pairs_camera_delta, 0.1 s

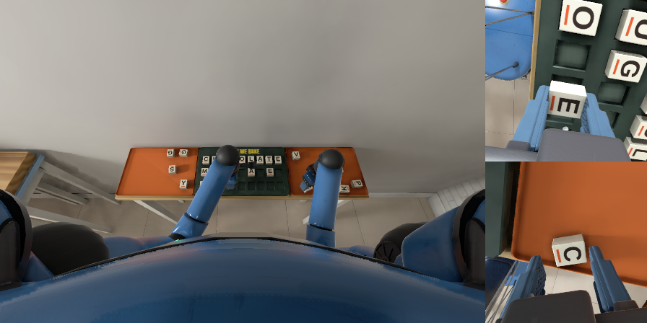R 286 100 814, -1 47 88, 90 -37 21, 50. L -48 88 807, -1 47 88, 2 -88 47, 37. Base. Head 0 62. Camera 821, 0 -47 -88

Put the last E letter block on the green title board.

R: position x=+4 y=+0 z=+2 rotation rx=+0.0 ry=+0.7 rz=+0.2 | L: position x=+4 y=+0 z=+0 rotation rx=+0.0 ry=+0.0 rz=-1.1 grip=-37 | base forward=+0 left=+0 turn_left=+0.0
